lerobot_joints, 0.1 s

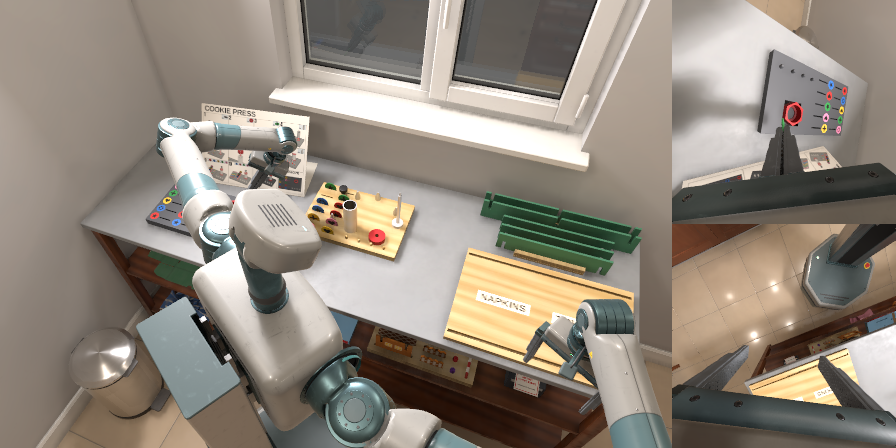R joints 107 71 -93 122 -79 98 -128, 469 -392 333, 0 0 -100, 0 100 0, 128. L joints 82 85 -106 99 -107 98 -111, 337 700 123, -43 34 -83, -66 52 55, 1. Torso joints 720. Base. Camera -101 -451 1330, 36 53 -77, 80 -60 -4
{"right_j1.pos": 106.8, "right_j2.pos": 70.9, "right_j3.pos": -93.5, "right_j4.pos": 121.9, "right_j5.pos": -78.7, "right_j6.pos": 97.6, "right_j7.pos": -128.5, "right_grip.pos": 100, "left_j1.pos": 82.1, "left_j2.pos": 84.5, "left_j3.pos": -105.9, "left_j4.pos": 99.0, "left_j5.pos": -107.1, "left_j6.pos": 97.7, "left_j7.pos": -110.7, "left_grip.pos": 1, "t1.pos": 719.5, "forward.pos": 0.0, "left.pos": 0.0, "turn_left.pos": 0.0}

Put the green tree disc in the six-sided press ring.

{"right_j1.pos": 106.8, "right_j2.pos": 70.9, "right_j3.pos": -93.5, "right_j4.pos": 121.9, "right_j5.pos": -78.7, "right_j6.pos": 97.6, "right_j7.pos": -128.5, "right_grip.pos": 100, "left_j1.pos": 78.9, "left_j2.pos": 90.0, "left_j3.pos": -108.6, "left_j4.pos": 108.9, "left_j5.pos": -121.6, "left_j6.pos": 98.3, "left_j7.pos": -118.8, "left_grip.pos": 0, "t1.pos": 719.5, "forward.pos": -0.1, "left.pos": 0.1, "turn_left.pos": 0.0}
